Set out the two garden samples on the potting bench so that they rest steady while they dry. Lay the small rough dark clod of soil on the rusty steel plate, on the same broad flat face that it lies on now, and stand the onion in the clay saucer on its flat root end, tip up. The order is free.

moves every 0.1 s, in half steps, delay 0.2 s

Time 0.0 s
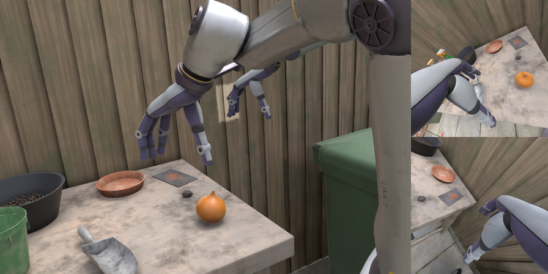C517 R530559516500600500420500560106t516488636i528615637m505616638r482616634 L484551410500600500580500440106t517512636i528385637m505384638r482384634

hold
Rm500498500
Rm500480500r501490502
Rm500458495r504459498
Rm500436476r506431479
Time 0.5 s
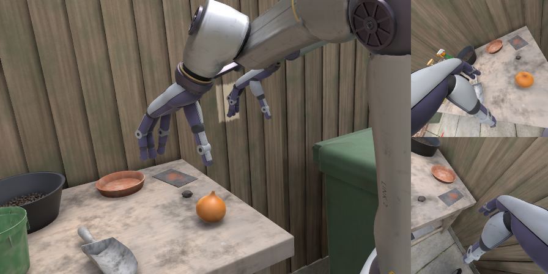C517 R530559516500600500420500560106t516488636i528615637m505611638r483614634 L484551410500600500580500440106t517512636i528385637m505384638r482384634

Rm500441461r505432459
Rm500464467r503459464
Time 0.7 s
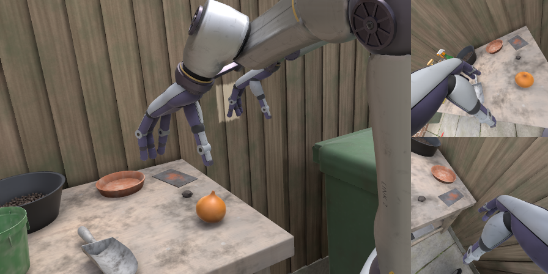C517 R530559516500600500420500560089t516488636i528615637m505573632r486575632 L484551410500600500580500440106t517512636i528385637m505384638r482384634

Rr501483474
Rm500497494r500494487
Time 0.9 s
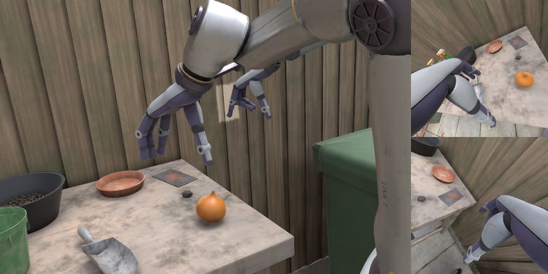C517 R530559516500600500420500560073t517488636i528615637m505540604r489537601 L484551410500600500580500440106t517512636i528385637m505384638r482384634

Ri500499500
R491506493t500506501i499494501
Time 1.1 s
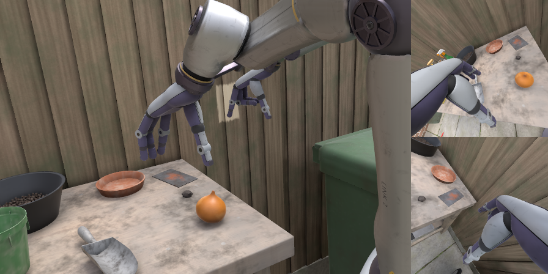C517 R530559516500600500420500560072t517488636i528615637m505537599r489532592 L484551410500600500580500440106t517512636i528385637m506384638r482384634

R479516486500498500500t500511501i499488501
R463528475500496500500t500513501i499486501
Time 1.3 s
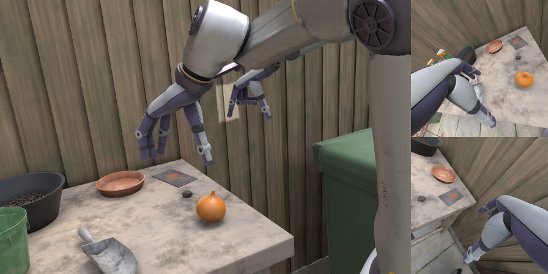C517 R529560515500600500420500560069t517489636i528613638m506537599r489531589 L484551410500600500580500440106t517512636i528385637m506384638r482384634

R453534468500496500500t500512500i499489500
R446540464500496500500t500510498i499490496
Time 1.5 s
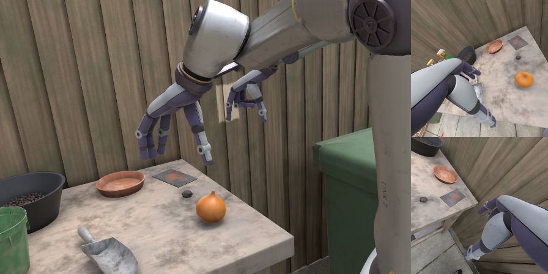C517 R525562513500600501419500559056t517498637i527603639m505537599r489531589 L484551410500600500580500440106t517512636i528385637m506384638r482384634

R446540464500494500500t500510493i499490490
R448540464499494502500t500512484i499488481
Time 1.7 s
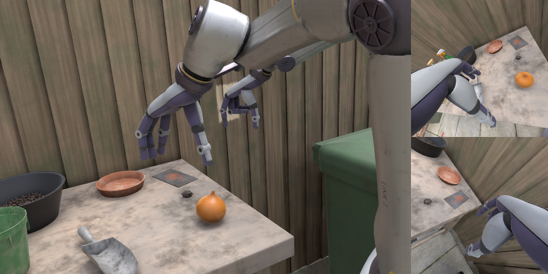C517 R519567509500600501418500557045t517505637i527597638m505537599r489531589 L484551410499600500580500440106t517512636i528385637m505384638r482384634

R446540462498494501500t501513483i500490482
R446538462498492499500t501508497i500494498m500499498r500499498
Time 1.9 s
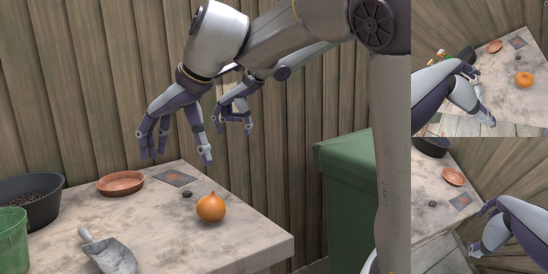C517 R515570506500600501417500556037t517511633i526591632m506537599r489531589 L484551410499600500580500440106t517512636i528385637m506384638r482384634

R444540463500492500500t500498498i500500497m500499500r500500499
R448540464500492500500t499498499i500500499
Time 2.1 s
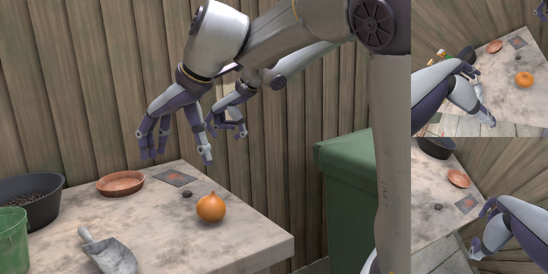C517 R507575501500600500415500553023t518520621i526584620m505536598r489531588 L484551410499600500580500440106t517512636i528385637m506384638r482384634

R448540464499494502500t500506495i500492494m500499498r500499497
R446540464499494502500t500500496i500499496m500501500r500500501
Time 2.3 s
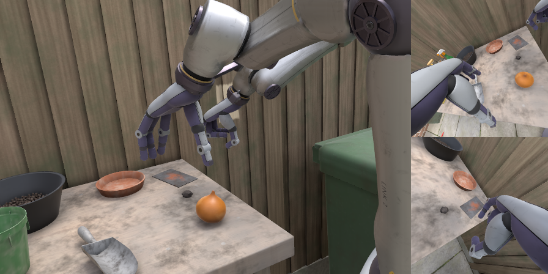C517 R502580497501600500414501551026t517518622i526584620m505536598r489531588 L484551410499600500580500440106t517512636i528385637m505384638r482384634

R446540464500494500500t500500499i500499499m500501500r500500501
R448540464500494500500t500505499i500495498m500499497r500500498
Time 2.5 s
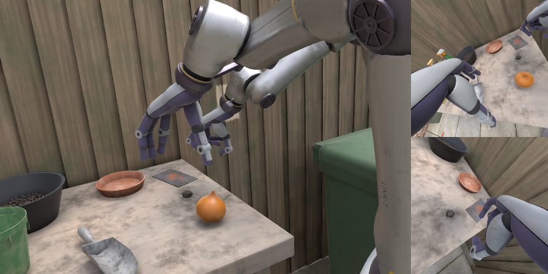C517 R496584493500600500413500549019t517522619i526579617m506536597r489530586 L484551410499600500580500440106t517512636i528385637m505384638r482384634

R450542465499494502500t500499500i500502500m500500501r500500501
R451544467499496502500t500504499i500497498m500499498r500500498
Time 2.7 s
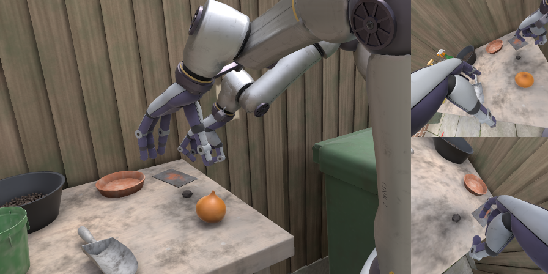C517 R491587490501600500412501547023t517520619i526581617m505536598r489530588 L484551410499600500580500440106t517512636i528385637m506384638r482384634

R454550470t500498498i501504498m500501503r500500502
R465548477500498500500
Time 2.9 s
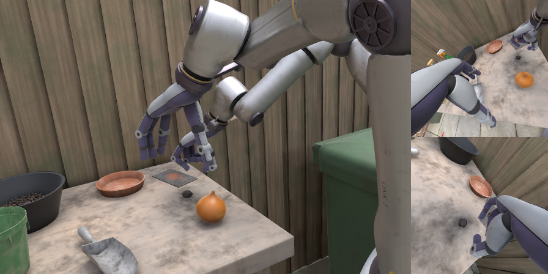C517 R484593485500600500411500545019t517522619i526580616m506536597r489530587 L484551410499600500580500440106t517512636i528385637m505384638r482384634

R479542486t500498498m500501502
R491526493
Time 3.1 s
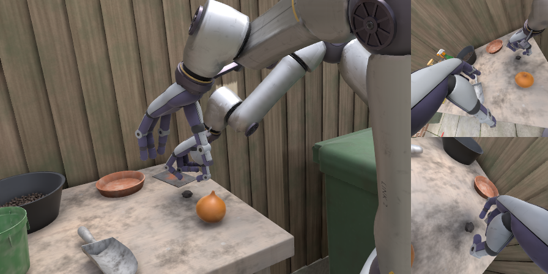C517 R480599482501600500411500545020t517522617i526581615m505536598r489530587 L484551410499600500580500440106t517512636i528385637m505384638r482384634

R498512499
hold
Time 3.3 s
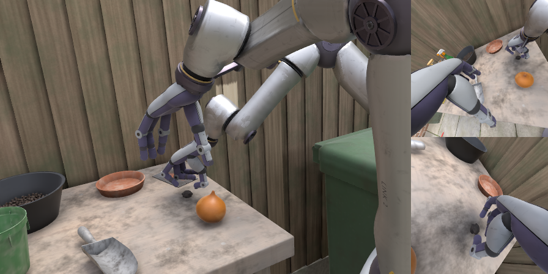C517 R479602481500600500410500545022t517521616i526582615m505536599r489530588 L484551410500600500580500440106t517512636i528385637m506384638r482384634

hold
hold
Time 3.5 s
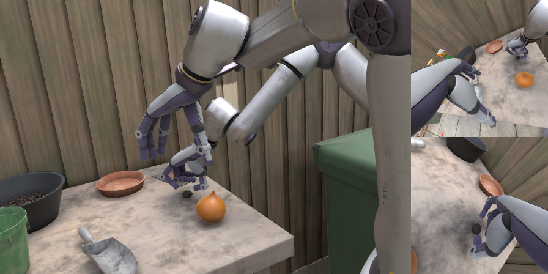C517 R479602482500600500410500545022t517521616i526582615m505536599r489530588 L484551410500600500580500440106t517512636i528385637m506384638r482384634

R500502500
R500508500
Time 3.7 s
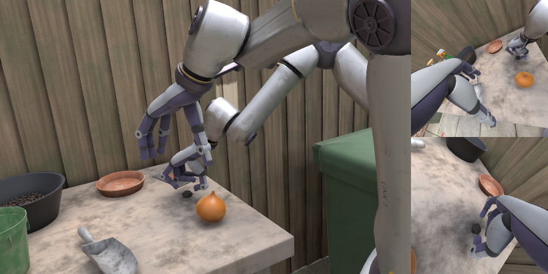C517 R479602482500600500410500545022t517521616i526582615m505536599r489530588 L484551410500600500580500440106t517512636i528385637m505384638r482384634

R501512502498500499500
R501512502
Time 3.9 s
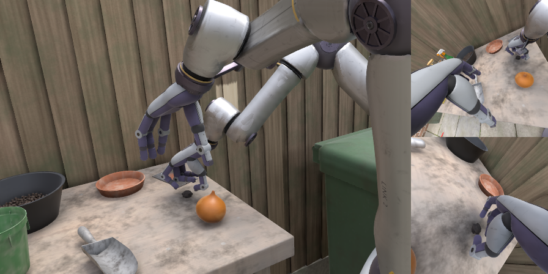C517 R479603482500600500410500545022t517521616i526582615m506536599r489530588 L484551410500600500580500440106t517512636i528385637m505384638r482384634

R500510500
R500510500
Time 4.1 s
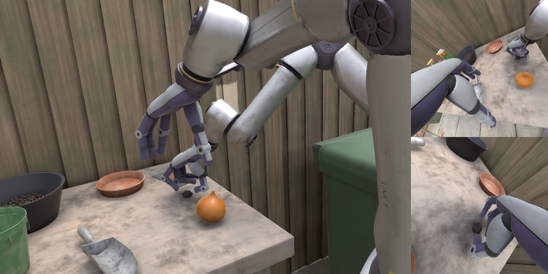C517 R479604482500600500410501545022t517521616i526582615m505536599r489530588 L484551410500600500580500440106t517512636i528385637m505384638r482384634

R500510500
R500510500
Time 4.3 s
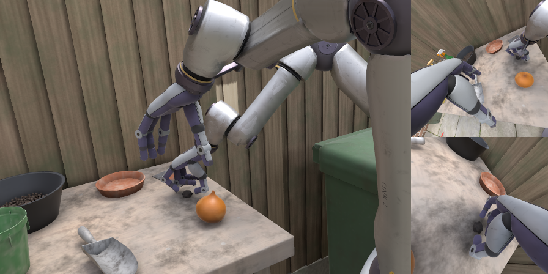C517 R479605482500600500410501545022t517521616i526582615m506536599r489530588 L484551410500600500580500440106t517512636i528385637m505384638r482384634

R500508500
R502508501
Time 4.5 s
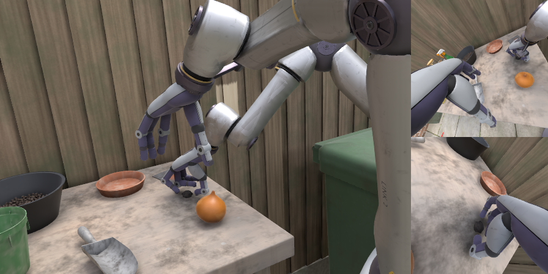C517 R479607482500600500410500545022t517521616i526582615m506536599r489530588 L484551410500600500580500440106t517512636i528385637m506384638r482384634

R502508501
R500508500
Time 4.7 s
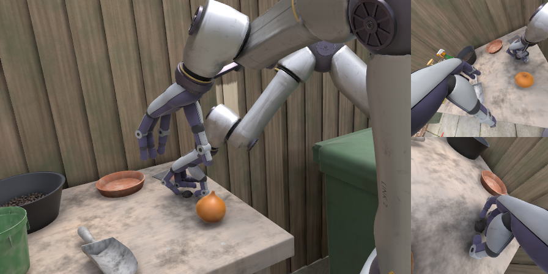C517 R479607482500600500410500545022t517521616i526582615m505536599r489530588 L484551410500600500580500440106t517512636i528385637m506384638r482384634

R500506500
R500500500
